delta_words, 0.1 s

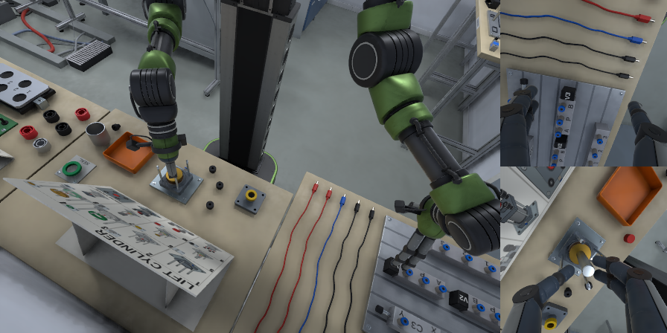R -150 606 411, -5 98 19, -27 -19 94, 26, tips 0 -22 145, 12 21 146, -12 21 146. L 435 586 225, 0 100 0, 36 0 93, 126, tips 0 75 145, 12 -74 147, -12 -74 147. Base. Camera 726, 9 82 56, 99 -10 0

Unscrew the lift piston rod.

R right 0 cw 1 open 2t500499500i500501500m500499500 L right 0 B500500500
